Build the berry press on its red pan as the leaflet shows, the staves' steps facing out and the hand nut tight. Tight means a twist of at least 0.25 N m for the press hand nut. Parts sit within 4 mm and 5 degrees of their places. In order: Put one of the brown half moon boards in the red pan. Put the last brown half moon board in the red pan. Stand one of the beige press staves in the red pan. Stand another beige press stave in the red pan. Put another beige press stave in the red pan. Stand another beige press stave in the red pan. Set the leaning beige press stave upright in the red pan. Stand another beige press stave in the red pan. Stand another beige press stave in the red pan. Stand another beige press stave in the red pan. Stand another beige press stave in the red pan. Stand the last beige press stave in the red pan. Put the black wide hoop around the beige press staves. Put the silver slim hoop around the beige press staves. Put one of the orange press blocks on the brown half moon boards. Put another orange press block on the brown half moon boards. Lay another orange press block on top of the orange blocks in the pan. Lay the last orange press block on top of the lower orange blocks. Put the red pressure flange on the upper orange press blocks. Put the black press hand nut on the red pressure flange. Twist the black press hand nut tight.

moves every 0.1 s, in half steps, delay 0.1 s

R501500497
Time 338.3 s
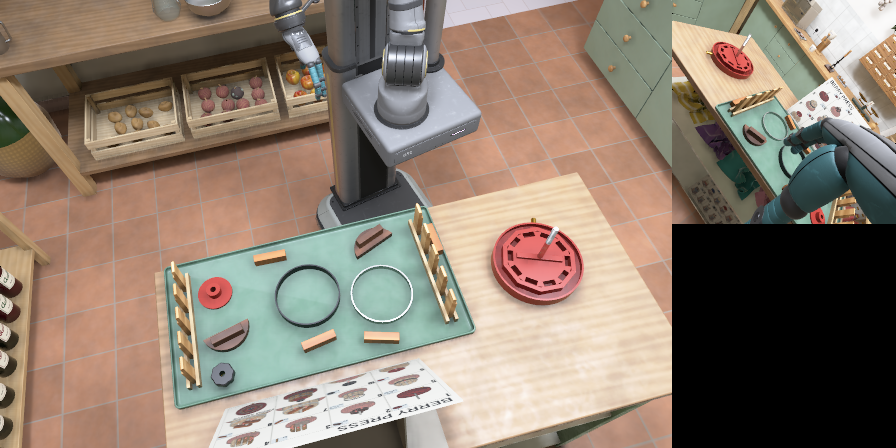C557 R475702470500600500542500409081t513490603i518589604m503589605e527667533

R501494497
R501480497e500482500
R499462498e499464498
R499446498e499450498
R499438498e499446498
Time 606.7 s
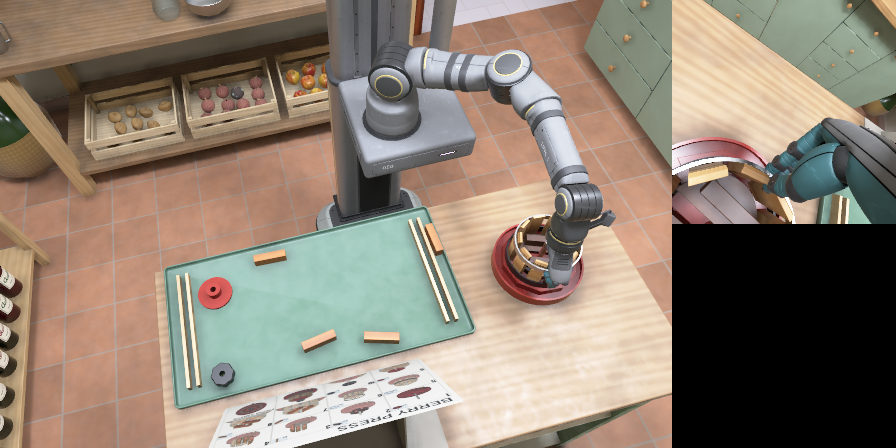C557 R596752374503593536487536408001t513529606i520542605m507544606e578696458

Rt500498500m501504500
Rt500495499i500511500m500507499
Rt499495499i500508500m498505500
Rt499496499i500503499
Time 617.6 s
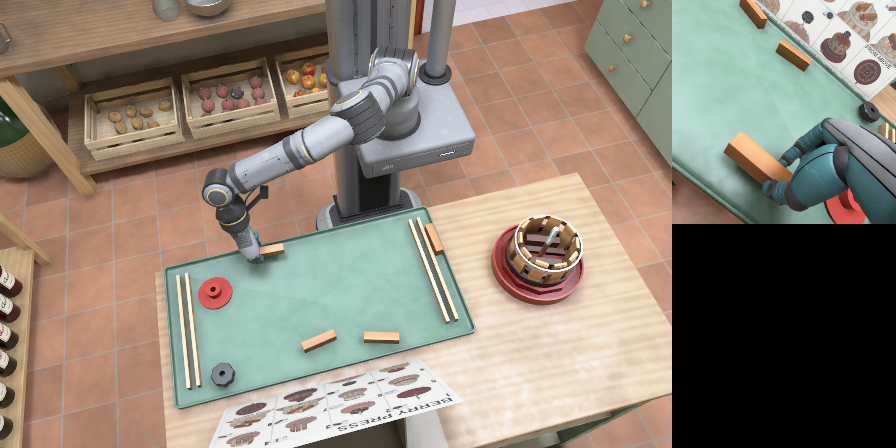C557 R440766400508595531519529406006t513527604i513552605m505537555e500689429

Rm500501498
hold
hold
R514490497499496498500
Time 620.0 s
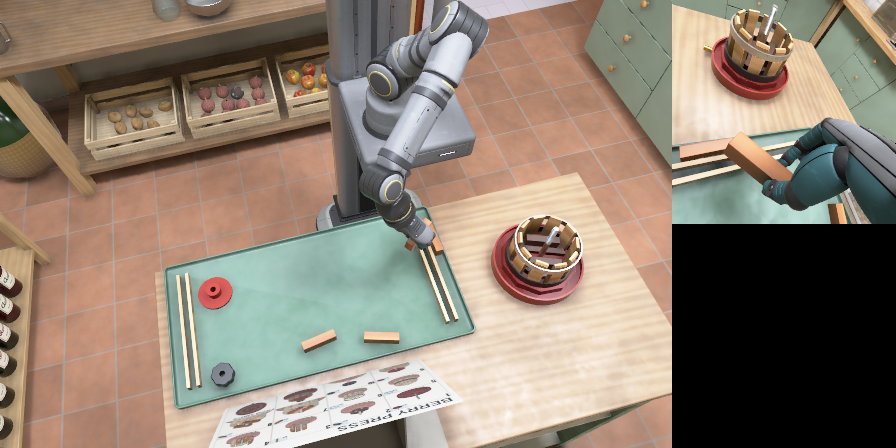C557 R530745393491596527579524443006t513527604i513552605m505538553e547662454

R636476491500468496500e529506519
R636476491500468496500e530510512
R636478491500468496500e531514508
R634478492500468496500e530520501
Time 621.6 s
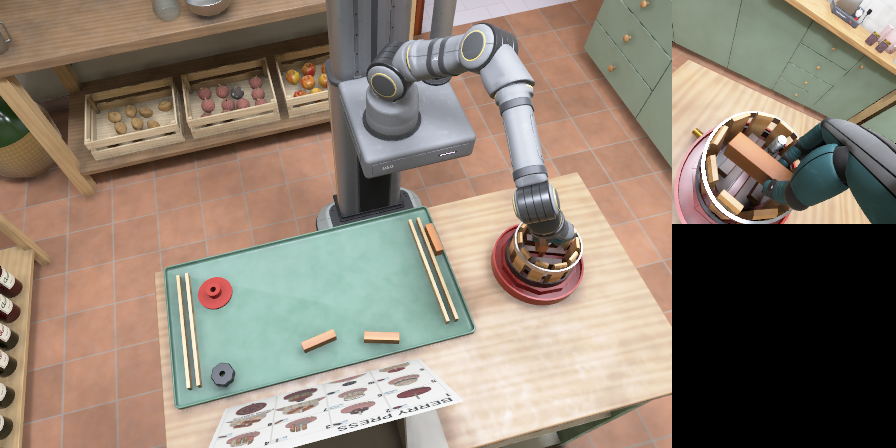C557 R593742388483596520597519489006t513527604i513552605m505538553e562673453

hold
hold
R497500499
R496500500
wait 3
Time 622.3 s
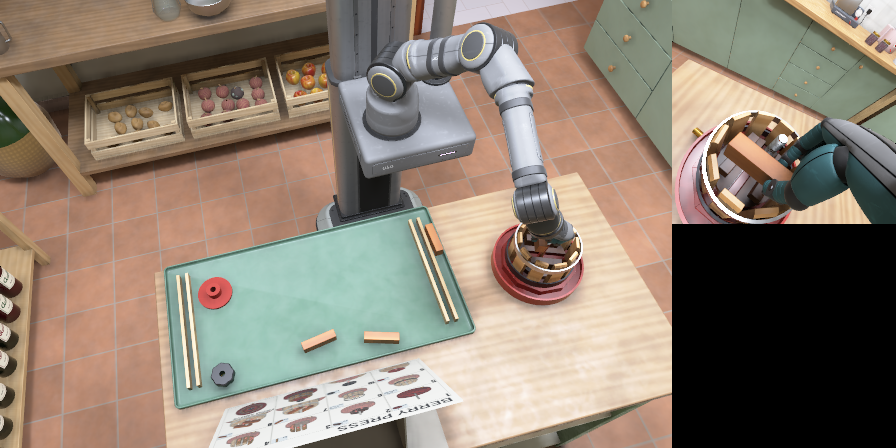C557 R592742388483596520597519489006t513527604i513552605m505538553e562673453

R497500499503500497500
R497502499505500496500
R497504499509500495500
R499510498509500495500e504514488
R499522498507502495500
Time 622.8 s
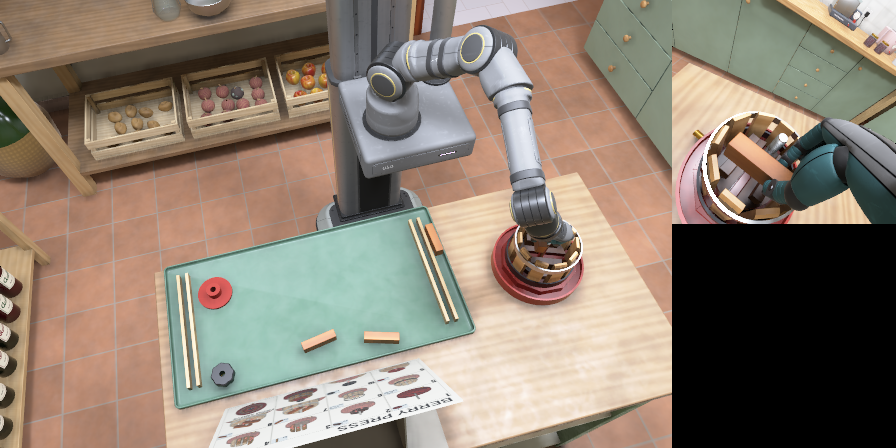C557 R592742388485596523598517489006t513527604i513552605m505538553e561674452

R499534498
R498542501
R498546501
R497544499
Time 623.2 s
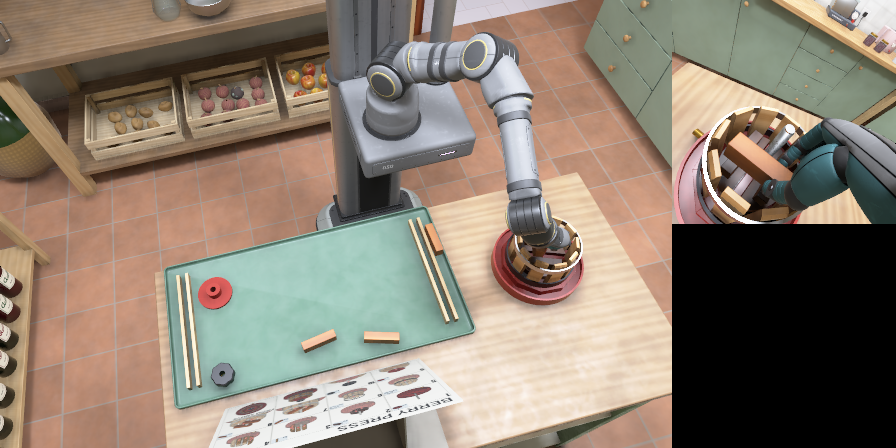C557 R593748388487596526598516489006t513527604i513552605m505538553e562676450

R497542499
R497534499
R497526499
R498516501
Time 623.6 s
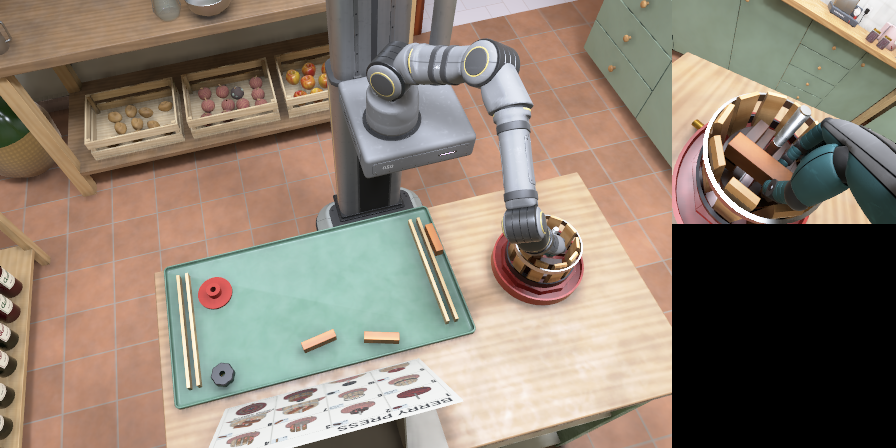C557 R592755388487596526598516489006t513527604i513552605m505538553e563679449

hold
hold
hold
hold
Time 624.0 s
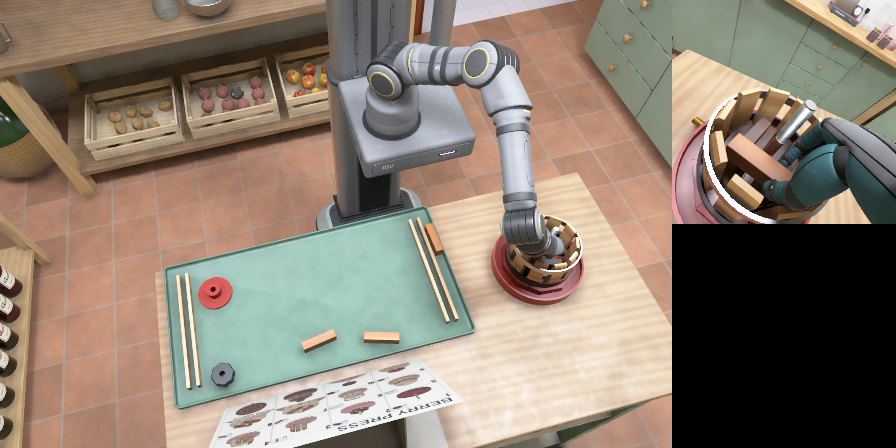C557 R592756388487596525598516489006t513526604i513552605m505538553e563679448

Rt500507498i501493498
Rt500501500i500500501
Rt500499500i500501500
Rt500499500i500502500
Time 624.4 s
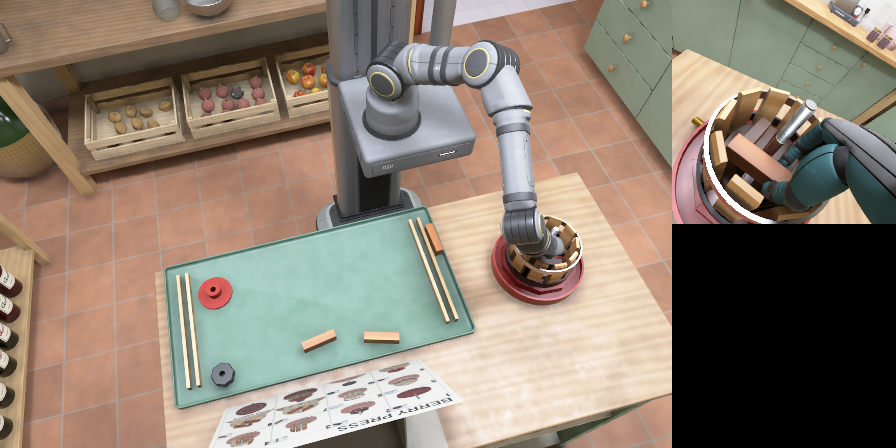C557 R592756388487596525598516489008t513525605i513553606m505538553e563679448

Rt500498499i500502499
Rt500498500i500502500
Rt500498500i500502500
Rt500498500i500501500
R497490499t500498500
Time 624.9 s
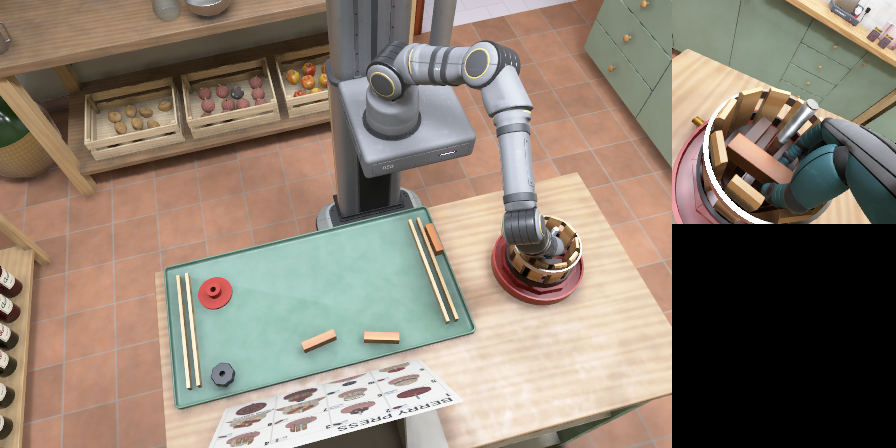C557 R592756388487596525598516489011t513523604i513556605m505538553e563679448

R497474499
R497454499t500498500
R497440499e494482513
R493432498m500500501e492480514
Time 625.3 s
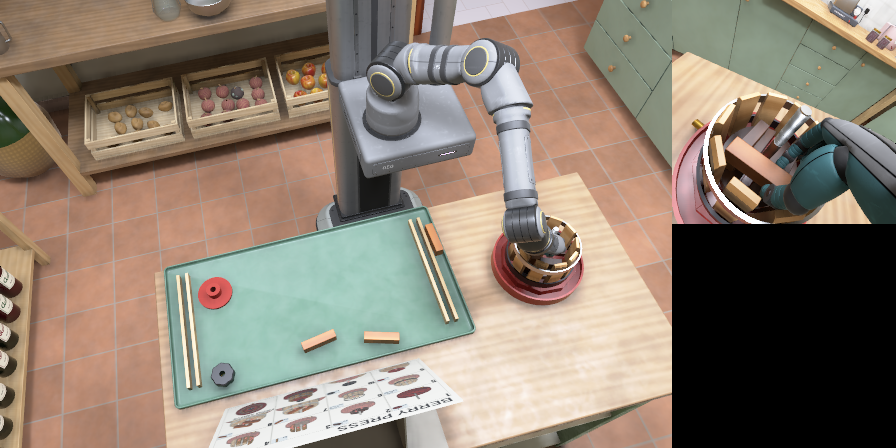C557 R592753388487596525598516489013t513522604i513556605m505538553e563678449

R483432496499502498500t500501500m500499505
R458446486499510496500m500500505
R424470475497518493500
R395492465496526489500m500501503
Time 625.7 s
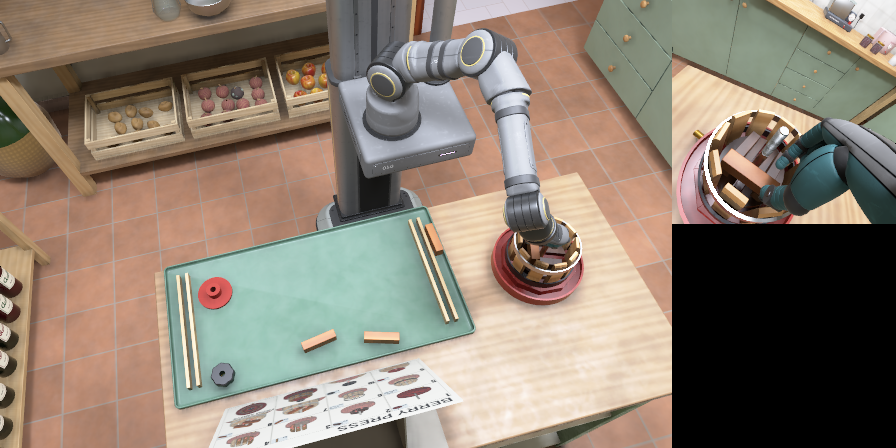C557 R590743387488596525598515487013t513522604i513556605m506537557e561674451

R375508460495530487500m500500502e463484482
R368516456493534488500
R365520455493534488500m500500502
R363522456491534488500
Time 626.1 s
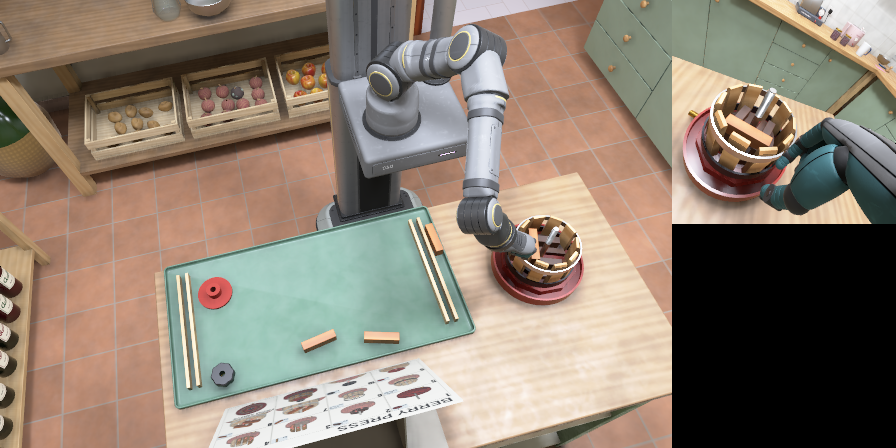C557 R572743381499597523595508471013t513522604i513556605m506538559e555671448

R361522457492534490500e455506461
R361524457492534490500m500500501e455512460
R361524457490536491500m500499501e451518457
R362524459489536489500e447522456
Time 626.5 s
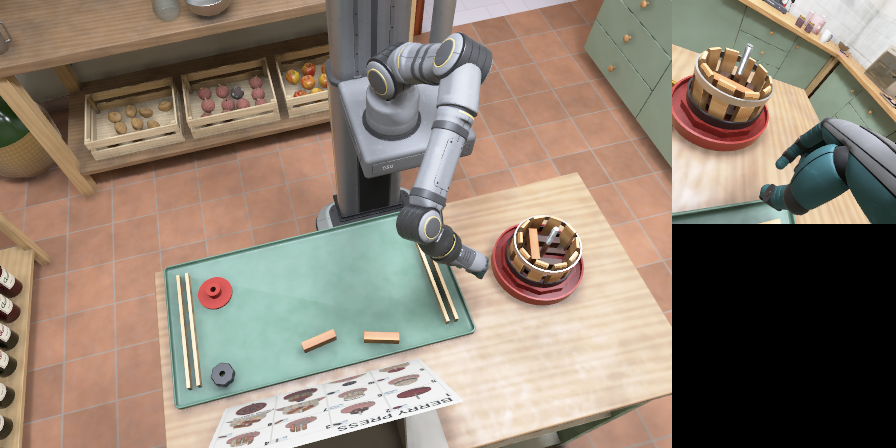C557 R551746374509598518588501453013t513522604i513556605m506538561e547671442

R362524459489536489500e442524456
R362524459488534492500m500500501e438528455
R362526459488534492500e434532457
R364526458486534492500e431536460
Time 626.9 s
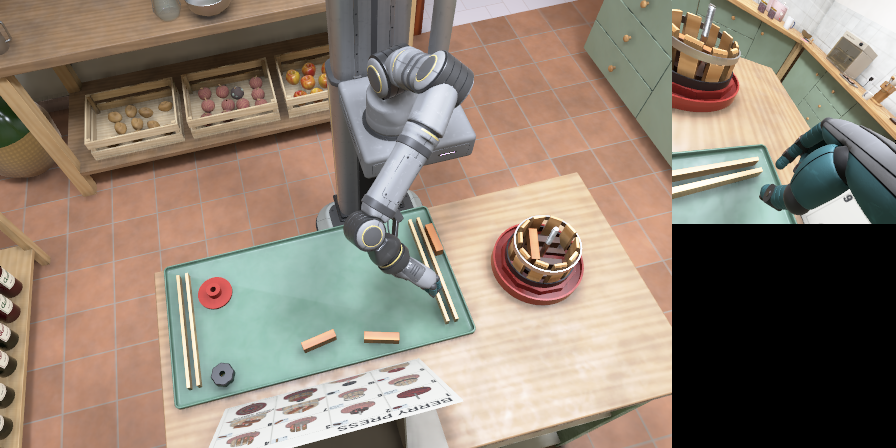C557 R528750367518598510577492437012t513522604i513556605m506537562e538675435

R364524458486536492500e428540463
R364524458487536494500
R364524458487534494500
R368526458487534494500
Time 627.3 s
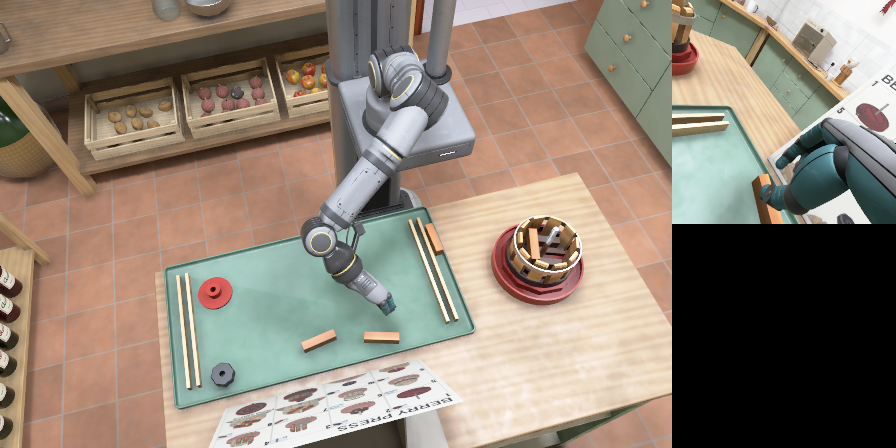C557 R506754359523597499563484424012t513522604i513556605m506537562e526682429

R374526461485534495500
R379528463486532497500e427550487
R383530463486532497500e430556490
R398532468489526498500
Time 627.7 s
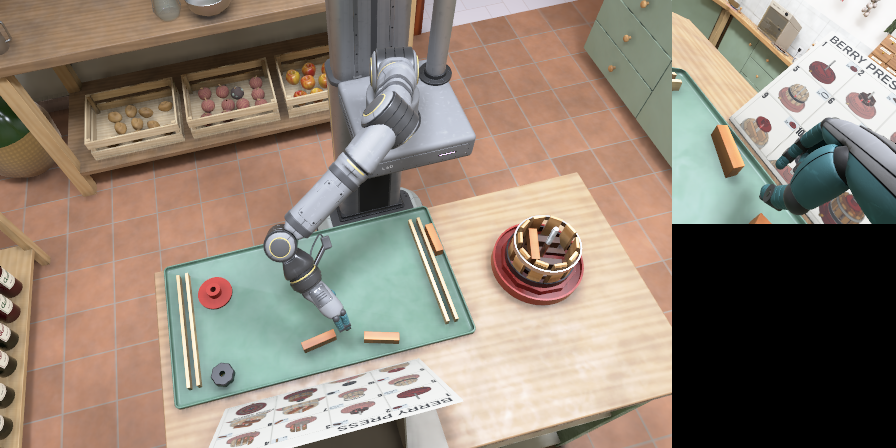C557 R485759352525596488547477415012t513522604i513556605m506537562e513689425

R422534474490522497500
R449528483493514498500
R475518490496508500500
hold
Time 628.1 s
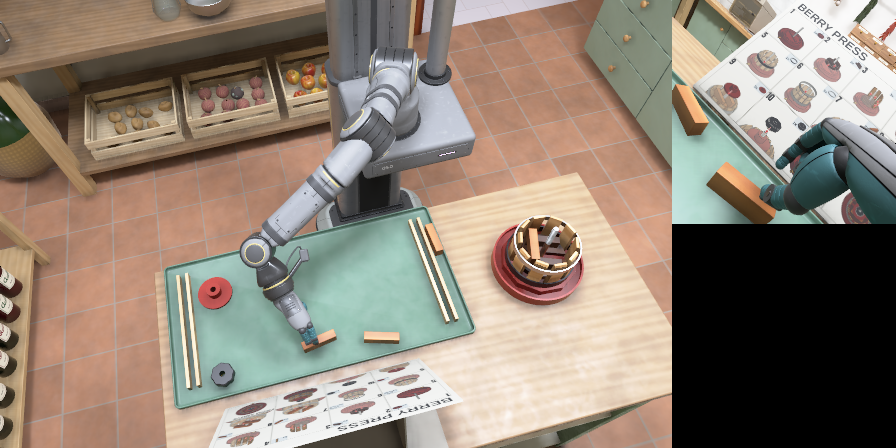C557 R471764347525595480535472411012t513522604i513556605m506537562e503698425

hold
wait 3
R502498499
hold
hold
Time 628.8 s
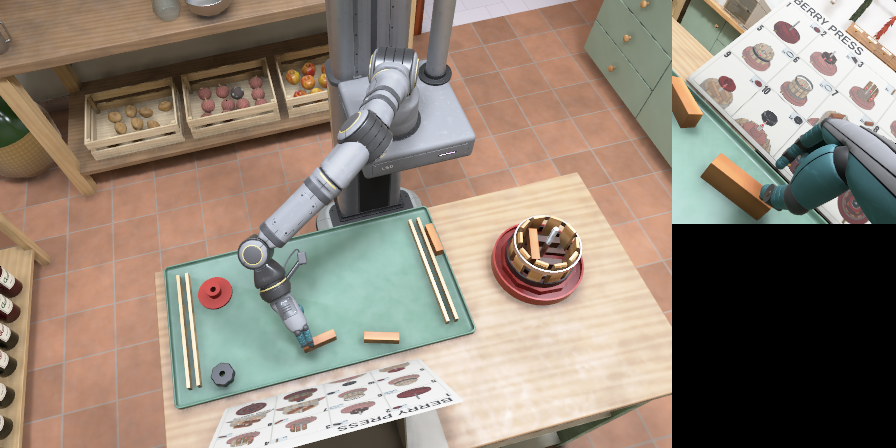C557 R469765347524595478534471411012t513522604i513556605m506537562e502699425

R503510501t500495500i500505500
R503524501
R503536501
R502538499i500502500
R502536499
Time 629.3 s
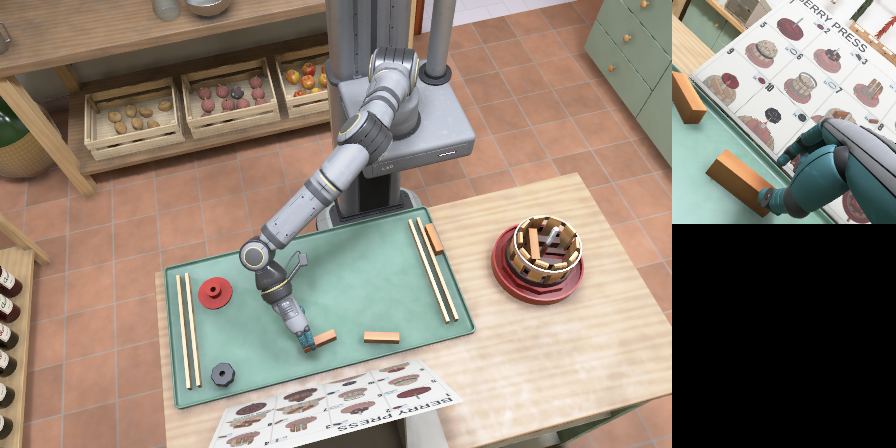C557 R470768347524595478534471411019t513518604i513561605m506537562e502700425

R500530500
R500520500
hold
hold
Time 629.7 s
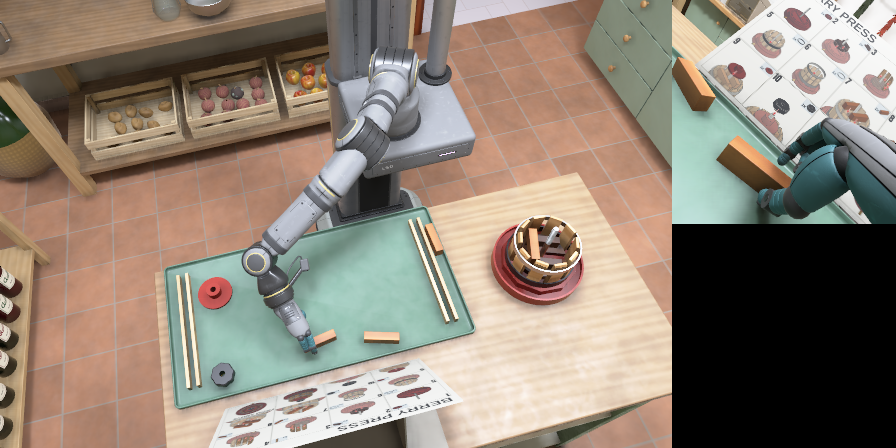C557 R470773347524595478534471411020t513517604i513562605m506537562e501703424

hold
Rt500503500i500497500
Rt500505500i500495500
Rt500505500
Rt500504500i500495500
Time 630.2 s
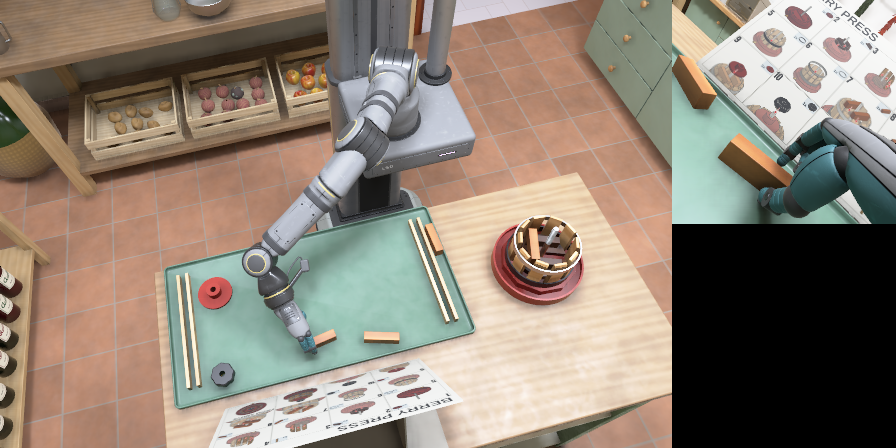C557 R470774347524595478534471411016t513520604i513559605m506537562e501703424

Rt500504500i500495500
Rt500504500i500495500
Ri500495500
Rt500501499i500497499
